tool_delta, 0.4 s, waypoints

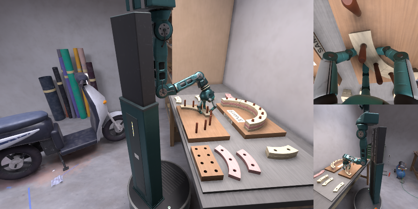R 317 514 943, 0 100 -1, -81 0 59, 50, tips 0 -32 151, 32 19 152, -27 15 151. Base. Camera 573, -2 43 90, 100 5 0

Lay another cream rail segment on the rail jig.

R500500499500500500502t500498500i501500500m499501500 B500500500
